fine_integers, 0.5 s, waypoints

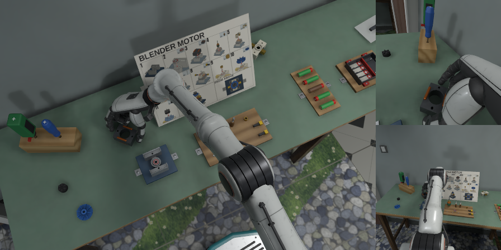R 792 179 838, -26 33 -91, 78 62 0, 59, tips 22 12 177, 21 122 178, 9 62 105, -14 57 94, -30 55 84. Base. Camera 299 199 1928, 34 -20 -92, -49 -87 0
79243,17891,83767,-11886,-24662,-2595,5890,2174,1154,17693,2090,12185,17776,901,6164,10544,-1392,5690,9378,-3034,5527,8411,0,0,0

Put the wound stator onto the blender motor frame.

79245,17892,83775,-11890,-24665,-2593,4715,2114,1960,17621,2093,11211,17627,898,6233,10563,-1397,5696,9328,-3005,5527,8411,-2,-12,-2
